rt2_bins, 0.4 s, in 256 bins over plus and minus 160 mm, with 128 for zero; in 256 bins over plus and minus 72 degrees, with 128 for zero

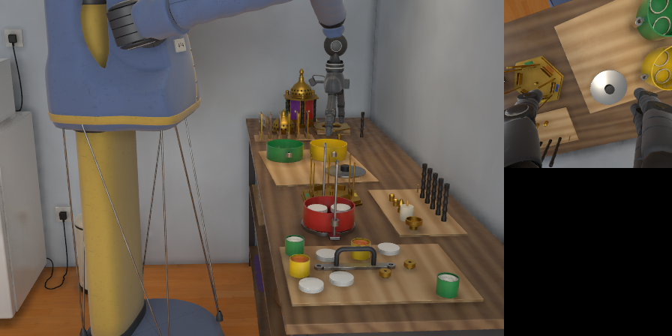R 647 80 204, 1 1 -100, 10 100 1, 152, tips 0 -92 176, 15 91 178, -15 91 179. Base. Camera 753 -2024 677, -17 94 -29, 98 18 0

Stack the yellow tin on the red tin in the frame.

0 120 201 112 127 128 114 0 128 128 128 128 128 128 128 128 128 128 128 128
